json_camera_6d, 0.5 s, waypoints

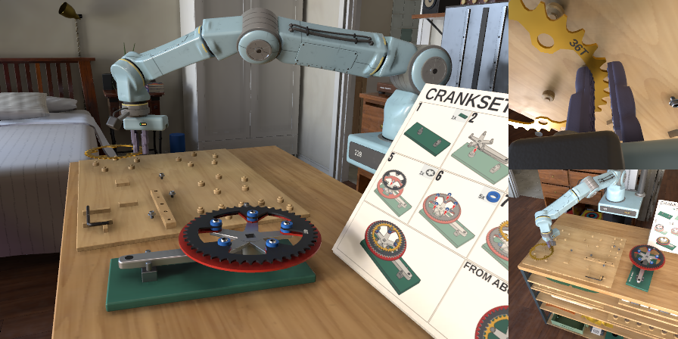R -299 -53 1110, 0 95 30, 100 3 -9, 12. Base. Camera 1156, 1 -96 -29
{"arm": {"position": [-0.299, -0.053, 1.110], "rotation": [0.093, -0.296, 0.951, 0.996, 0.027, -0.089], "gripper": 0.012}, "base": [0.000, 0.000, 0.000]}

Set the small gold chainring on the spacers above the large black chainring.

{"arm": {"position": [-0.299, -0.054, 1.108], "rotation": [0.093, -0.297, 0.950, 0.996, 0.029, -0.089], "gripper": 0.000}, "base": [0.000, 0.100, 0.000]}
